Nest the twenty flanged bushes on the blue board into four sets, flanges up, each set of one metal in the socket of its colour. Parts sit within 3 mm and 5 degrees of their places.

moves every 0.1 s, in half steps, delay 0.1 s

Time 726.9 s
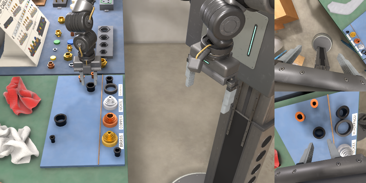C540 R452739545501600500600499506042e466630588 L545642412500600500440500580110e587560367

R456510585
R462512569
R473510549
R483506529
R492502514
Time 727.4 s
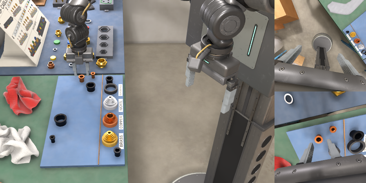C540 R443741562500600500600500506042e472629596 L545642413500600500440500580110e587560367

hold
hold
hold
hold
R502510499
R502520499
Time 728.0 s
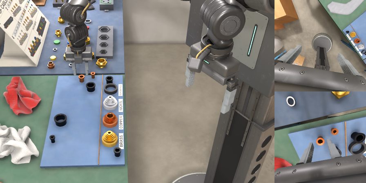C540 R442742564500600500600500506042e472629596 L545642412500600500440500580110e587560367

R502522499
R499516498
R500510500
hold
hold
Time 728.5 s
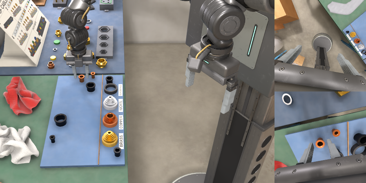C540 R442746564500600500600500506042e471631594 L545642412500600500440500580110e587560367

R500498500498500501474
hold
hold
hold
R500498500
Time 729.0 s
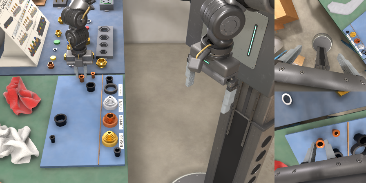C540 R442746564500600500600500506026e471631595 L545642412500600500440500580110e587560367

R500484500
R501468497
R507454491
R512452481
R521456462
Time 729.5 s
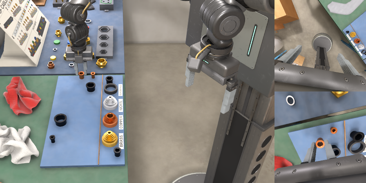C540 R443740563500600500600500506026e473629597 L545642412500600500440500580110e587560367

R530464442
R541472421502500499500e479496477
R546480409e466494462
R551488402
R552492404
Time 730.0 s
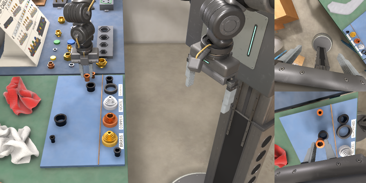C540 R452732546500600500600500506026e470627594 L545642413500600500440500580110e587560367

R552496404
R552500404
R552502404
R552504404
R552508404
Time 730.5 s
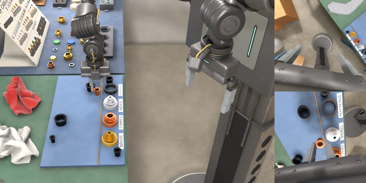C540 R465732522500600500600500506026e459630576 L545642413500600500440500580110e587560367

R552510404
R546510414e474518394
R538510431
R527510451
R516512469
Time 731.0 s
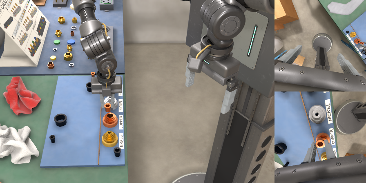C540 R476734503500600500600500506026e452635551 L545642412500600500440500580110e587560367

R508508486
hold
hold
hold
hold
R500500500
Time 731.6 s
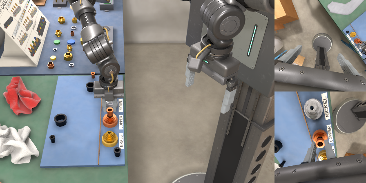C540 R478736499500600500600500506026e452637545 L545642412500600500440500580110e587560367

R498504501
R499508503
R501508502
R500508500
R500508500
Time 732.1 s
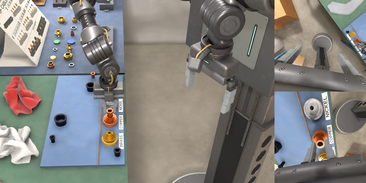C540 R478737499500600500600500506026e452638546 L545642412500600500440500580110e587560367

R500510500
R500510500
R500510500
R502510499
R501512497
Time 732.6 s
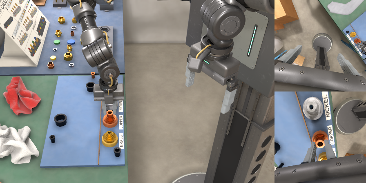C540 R478739499500600500600500506026e452639545 L545642412500600500440500580110e587560367

R499512498
R500510500
R500506500
R500502500500500500510
R500500500500500500508
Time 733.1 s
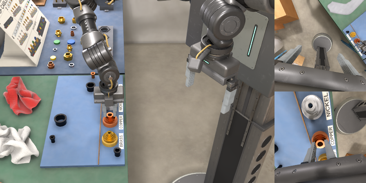C540 R478742499500600500600500506026e452641545 L545642412500600500440500580110e587560367

hold
hold
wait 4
R500488500
R501476502
R498472508
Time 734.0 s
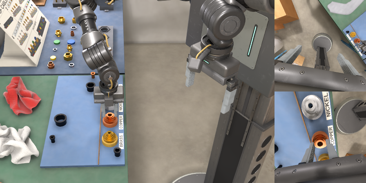C540 R478742499500600500600500506034e452641545 L545642412500600500440500580110e587560367

R494478520
R486484543
R480490563
R474494585
R471498599e529478611
